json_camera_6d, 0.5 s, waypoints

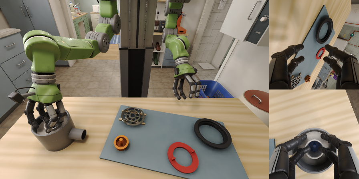R -301 120 419, -14 95 26, -96 -19 20, 33, tips 18 -25 146, 18 25 147, -18 19 145, -18 -18 145. L 246 30 570, 10 98 -14, 38 -17 -91, 52, tips 19 34 146, 18 -34 146, -18 -35 146, -18 34 146. Base. Camera 468, 3 -79 -61
{"right": {"position": [-0.301, 0.120, 0.419], "rotation": [-0.239, 0.227, -0.944, -0.961, -0.192, 0.197], "gripper": 0.033, "thumb": [0.018, -0.025, 0.146], "index": [0.018, 0.025, 0.147], "middle": [-0.018, 0.019, 0.145], "ring": [-0.018, -0.018, 0.145]}, "left": {"position": [0.246, 0.030, 0.570], "rotation": [0.918, -0.038, 0.395, 0.384, -0.169, -0.908], "gripper": 0.052, "thumb": [0.019, 0.034, 0.146], "index": [0.018, -0.034, 0.146], "middle": [-0.018, -0.035, 0.146], "ring": [-0.018, 0.034, 0.146]}, "base": [0.000, 0.000, 0.000]}

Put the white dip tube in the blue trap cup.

{"right": {"position": [-0.300, 0.128, 0.426], "rotation": [-0.239, 0.226, -0.944, -0.961, -0.191, 0.197], "gripper": 0.022, "thumb": [0.018, -0.019, 0.146], "index": [0.018, 0.018, 0.147], "middle": [-0.018, 0.017, 0.147], "ring": [-0.018, -0.017, 0.147]}, "left": {"position": [0.246, 0.030, 0.570], "rotation": [0.917, -0.038, 0.396, 0.385, -0.168, -0.907], "gripper": 0.052, "thumb": [0.019, 0.033, 0.146], "index": [0.018, -0.035, 0.146], "middle": [-0.018, -0.035, 0.146], "ring": [-0.018, 0.035, 0.146]}, "base": [0.000, 0.000, 0.000]}
